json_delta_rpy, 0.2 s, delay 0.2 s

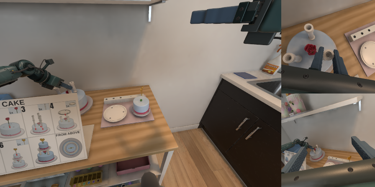R 421 -130 521, 71 70 -7, 70 -71 -4, 110. L 615 468 185, 57 -23 -79, -37 -93 0, 23. Base. Camera 116 6 527, 80 6 -59, 7 -100 0

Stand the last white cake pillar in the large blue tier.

{"left": {"position": {"x": 0.1, "y": 0.4, "z": -4.3}, "grip": 0.00}}
